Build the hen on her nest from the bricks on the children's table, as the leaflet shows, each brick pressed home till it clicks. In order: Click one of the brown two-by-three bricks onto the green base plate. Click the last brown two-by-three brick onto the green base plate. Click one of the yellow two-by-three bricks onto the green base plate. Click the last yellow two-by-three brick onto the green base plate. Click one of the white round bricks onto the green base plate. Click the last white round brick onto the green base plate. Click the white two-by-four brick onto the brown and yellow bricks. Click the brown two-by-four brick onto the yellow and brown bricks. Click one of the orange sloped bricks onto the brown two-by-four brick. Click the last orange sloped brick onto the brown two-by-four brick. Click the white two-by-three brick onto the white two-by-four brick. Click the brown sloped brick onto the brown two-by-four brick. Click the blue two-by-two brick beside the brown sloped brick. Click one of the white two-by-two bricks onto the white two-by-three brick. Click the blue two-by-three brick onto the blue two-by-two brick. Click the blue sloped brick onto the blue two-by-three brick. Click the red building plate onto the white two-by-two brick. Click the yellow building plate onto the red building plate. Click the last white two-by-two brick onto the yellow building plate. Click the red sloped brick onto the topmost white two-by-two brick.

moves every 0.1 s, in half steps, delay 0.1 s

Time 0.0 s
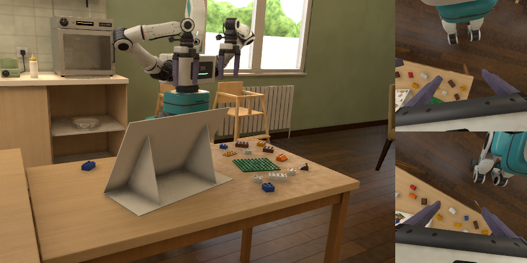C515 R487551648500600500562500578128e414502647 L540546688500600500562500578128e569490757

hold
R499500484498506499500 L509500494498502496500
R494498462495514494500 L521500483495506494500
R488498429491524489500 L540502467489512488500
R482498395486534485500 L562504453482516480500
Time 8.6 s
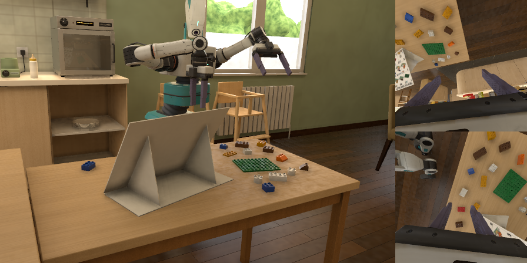C515 R498574612500600500552500415056e425521630 L593534645528567431593500537128e586491766

R430572432498574499500
R430572432500574500500
R432572433500572500500
R432570433499572502500
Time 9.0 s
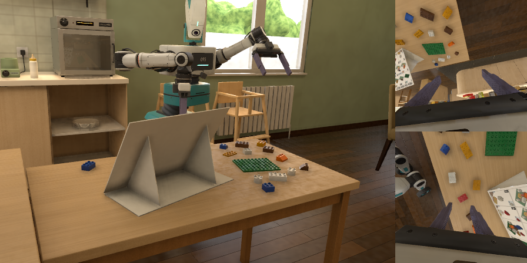C515 R483591597500600501497501400056e416526633 L593533645528567431593500537128e586491766

R433568435499570502500
R444562444498560499500
R456552455498548499500
R472540471497530501500
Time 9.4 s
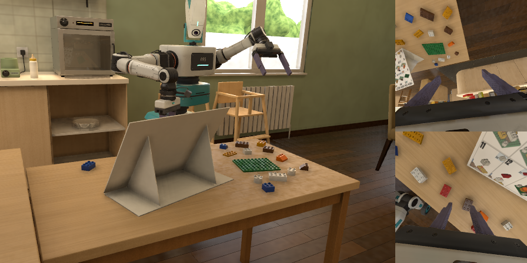C515 R469605584500600501449501414056e415529634 L593533645528567431593500537128e586491766

R487528486497514501500
R496514495
hold
hold
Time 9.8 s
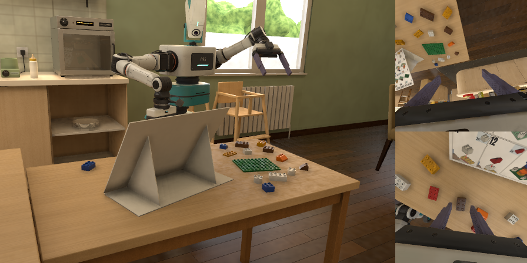C515 R466611581500600500440500420056e415529634 L593533645528567431593500537128e586491765

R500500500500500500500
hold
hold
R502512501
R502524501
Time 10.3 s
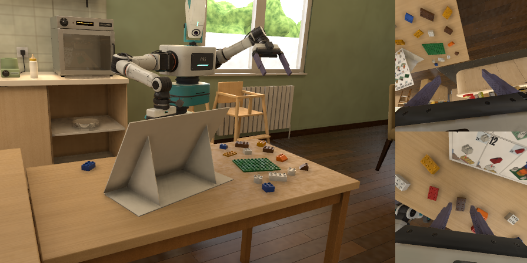C515 R466612581500600500440500420056e415529634 L593533645528567431593500537128e586491765

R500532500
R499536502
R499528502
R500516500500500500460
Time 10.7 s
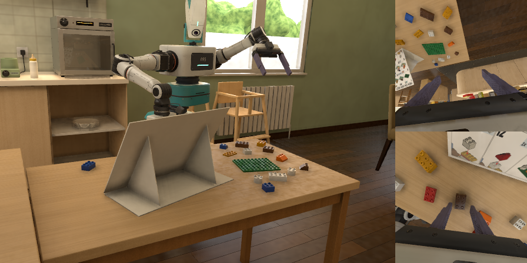C515 R466619581500600500440500420056e416530633 L593533645528567431593500537128e586491765

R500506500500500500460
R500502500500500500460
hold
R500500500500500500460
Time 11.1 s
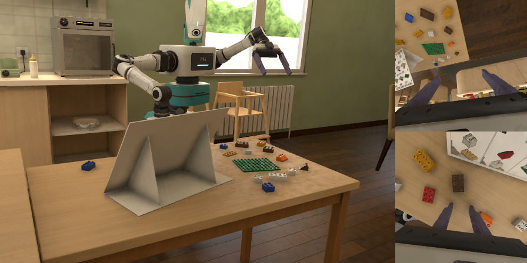C515 R466619581500600500440500420028e417530633 L593533645528567431593500537128e586491765

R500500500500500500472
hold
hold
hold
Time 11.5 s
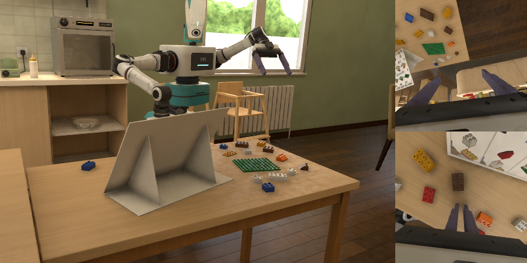C515 R466619581500600500440500420000e417530633 L593533645528567431593500537128e586491765

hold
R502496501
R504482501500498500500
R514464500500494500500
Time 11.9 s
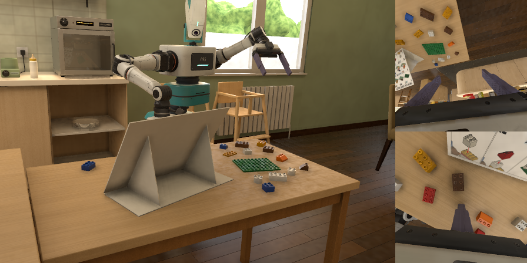C515 R466618581500600500441500419000e416530633 L593533645528567431593500537128e586491765

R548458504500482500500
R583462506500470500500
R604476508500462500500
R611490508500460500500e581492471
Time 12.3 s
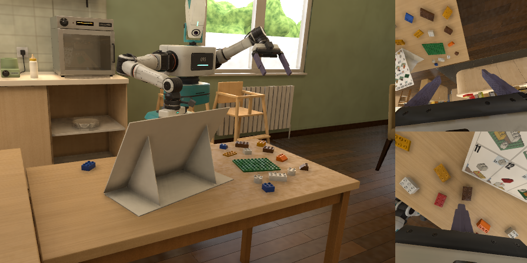C515 R483610582500600500459500409000e425529630 L593533645528567431593500537128e586491765

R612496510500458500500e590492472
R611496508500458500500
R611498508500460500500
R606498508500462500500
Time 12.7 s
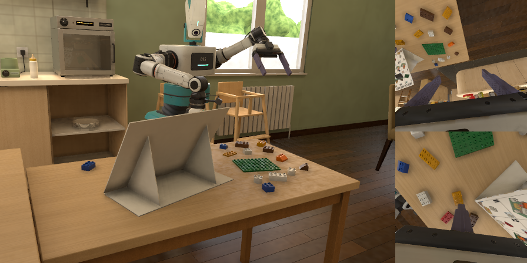C515 R508609584500600500490500401000e447529625 L593533645528567431593500537128e586491765

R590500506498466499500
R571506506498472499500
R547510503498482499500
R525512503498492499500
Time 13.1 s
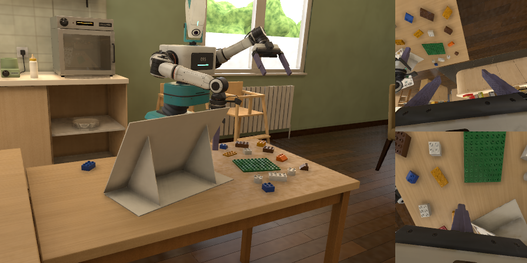C515 R524610586500600500511500401000e462530626 L593533645528567431593500537128e586491765

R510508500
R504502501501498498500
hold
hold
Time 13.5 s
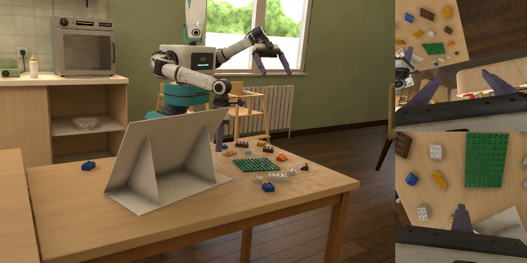C515 R525611586500600500513500401000e463531626 L593533645528567431593500537128e586491765

R480492494499506502540
R459484486499514502540
R427482476500524500540
R401486468501532498540
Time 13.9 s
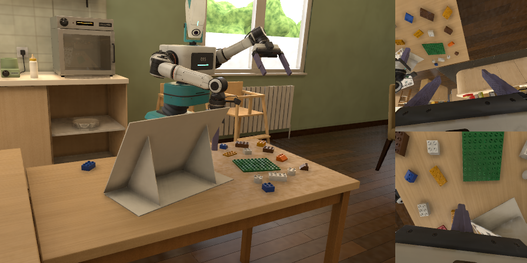C515 R516608583500600500502500400015e455529625 L593533645528567431593500537128e586491766

R388488464501536498540
R390492466500536500520
R404500470499532502500
R424508477500524500500
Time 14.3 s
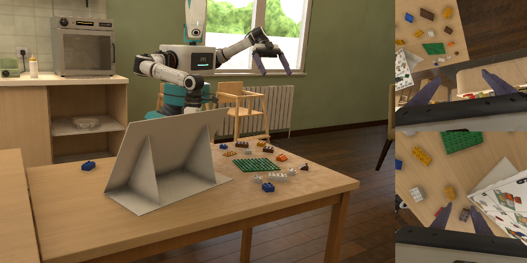C515 R493607575500600499476500403057e438529626 L593533645528567431593500537128e586491766

R451516486502514501500
R476518493501508503500
R492512497
hold
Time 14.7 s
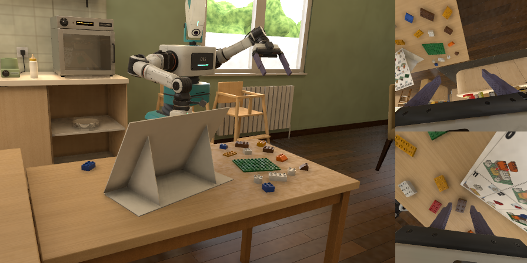C515 R486610573500600500468500405057e435530627 L593533645528567431593500537128e586491766

hold
L499520512514492507500
L496546524527484514500
L489574536530476516500
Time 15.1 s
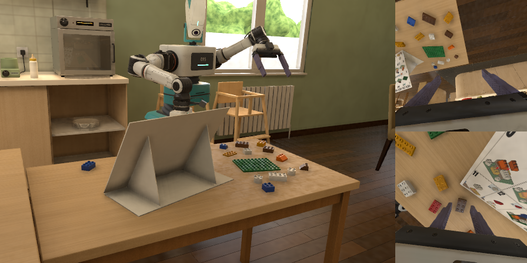C515 R486610573500600500468500405057e435530627 L593538647528575440591501542128e585491762

L488596550532466517500
L487604554532460520500
L485606553530460520500
L483606554527460524500
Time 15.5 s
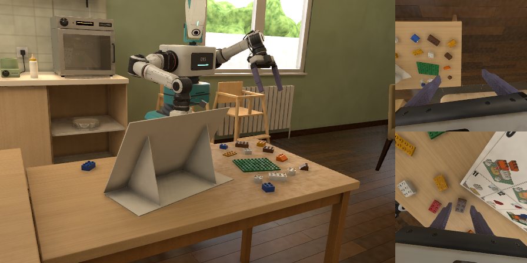C515 R486610573500600500468500405057e435530627 L590561659528590468575500566128e582495755

L483604556525460527500
L480602554524462529500e505542482
L480598550521462529500
L479582541518468530500
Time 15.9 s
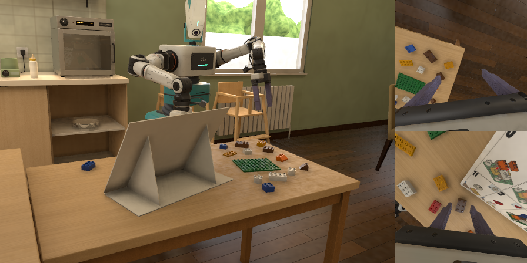C515 R486610573500600500468500405057e435530627 L585584670514599491551500586128e583505750

L482566534516474530500
L489546524509482518500
L495528514503490507500
L498512506
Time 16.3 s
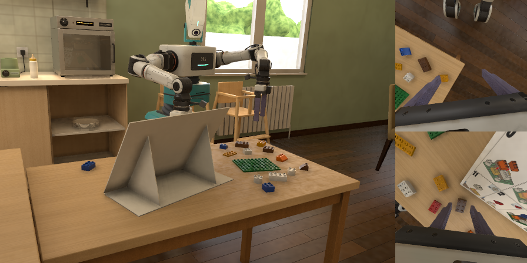C515 R486610573500600500468500405057e435530627 L583595676499600500538500593128e586513750

hold
hold
hold
R494510501501510498500
R491522503501520498500
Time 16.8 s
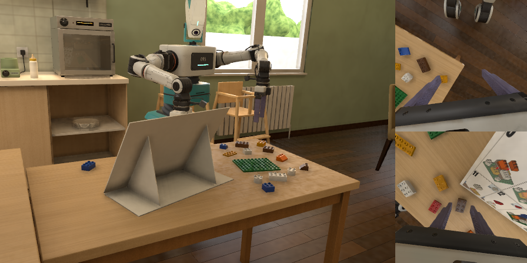C515 R486610573500600500467500405057e435530627 L583595676499600500537501593128e586513750

R491534503500518500500
R494540501500510500500
R497534501500504500500
R500520500500502500460
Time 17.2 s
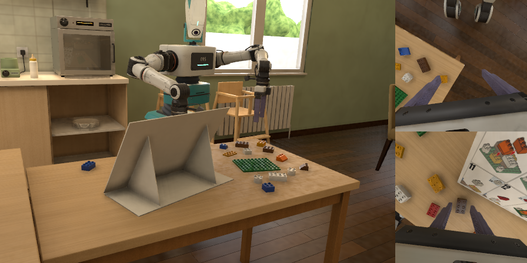C515 R484618574500600500457500410057e435532627 L583595676499600500538501593128e586513750

R500508500500500500460
R500502500498500499460
hold
R500500500500500500460
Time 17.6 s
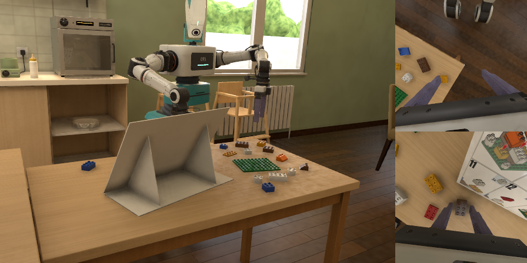C515 R484620574500600500457500410032e434533627 L583595676499600500538501593128e586513750

R503500499500500500490
R502496501500500500490
R502478501500500500490
R508458503500498500500e499480497
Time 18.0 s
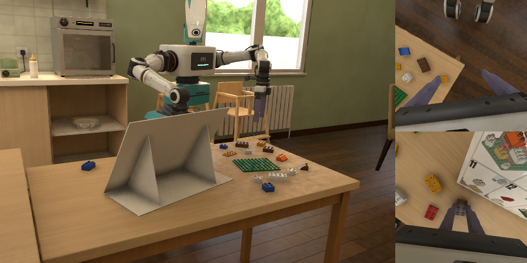C515 R484619574500600500457500410031e434532627 L583595676499600500538500593128e586513750

R538448519500488500500
R570450536500478500500
R592468546502472501500
R601488550502468501500
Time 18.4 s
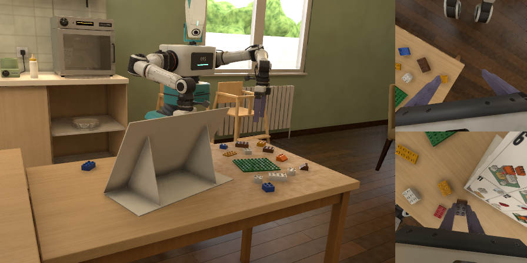C515 R495608579501600499467500405031e439528626 L583595676499600500538500593128e586513750

R605500553500468500500
R605500553500468500500
R606500551500468500500
R606500551500468500500e580498504
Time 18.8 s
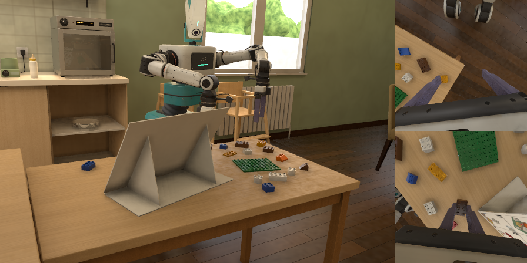C515 R518608591500600500492500400031e455529625 L582595676499600500538500593128e586513750

R605500553501468498500e584496509
R603500552499468497500
R601502550498470499500
R600502549500470500500
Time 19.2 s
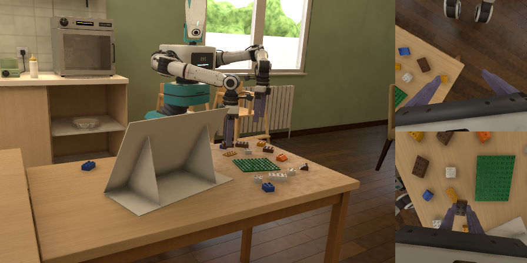C515 R542608603500600500517500401031e475529629 L583595676500600500538500593128e586513750

R587502543500474500500
R571504534499480497500
R547508523499486497500
R528510512498492499500
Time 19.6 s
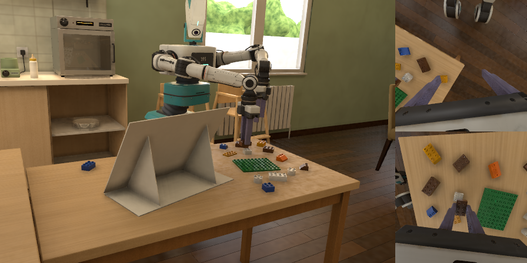C515 R560609612500600500535500406031e490531636 L583595676499600500538500593128e586513750

R512508504498496499500
hold
hold
hold
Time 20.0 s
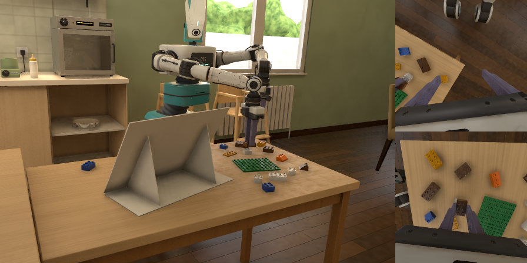C515 R562610613500600500537499407031e491531636 L582595676499600500538500593128e586513750

B501500500
B509500496
R500500500 B523500488
R501502498502500501500 B538499481
